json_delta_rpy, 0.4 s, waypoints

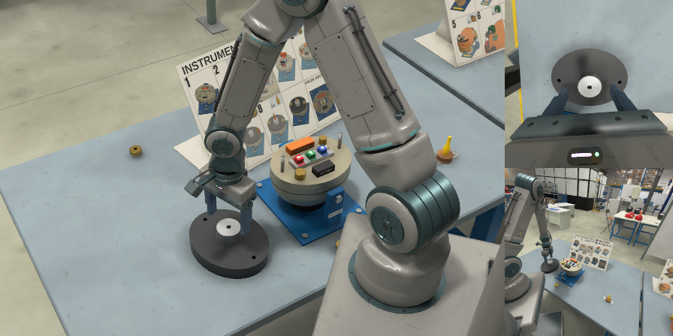R 410 -123 94, 0 -1 -100, 93 -36 0, 80. Base. Camera 82 771 1079, 22 -71 -66, -95 -30 1

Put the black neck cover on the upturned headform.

{"arm": {"position": {"x": 1.3, "y": -1.4, "z": -45.2}}, "base": {"forward": 0.1, "left": 0.0, "turn_left": 0.0}}
